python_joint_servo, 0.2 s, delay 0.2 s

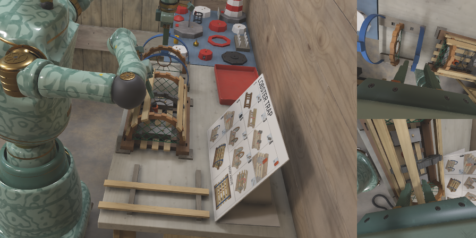R joints 109 19 -92 126 -147 115 -21, 433 -29 151, 41 0 -91, 91 0 41, 29. L joints 127 56 -101 110 -112 115 15, 478 271 220, 0 0 -100, 0 -100 0, 40. Torso joints 228. Base. Camera 506 -1212 956, 3 80 -60, 100 3 9
right.servo_j([1.897, 0.323, -1.599, 2.195, -2.562, 2.011, -0.373])
right.gripper.move(0.029)
left.servo_j([2.225, 0.976, -1.771, 1.921, -1.963, 2.007, 0.266])
left.gripper.move(0.040)
torso.move(0.228)
base.move(0.000, 0.000, 0.000)

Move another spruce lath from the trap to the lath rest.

right.servo_j([1.877, 0.322, -1.624, 2.182, -2.587, 1.989, -0.368])
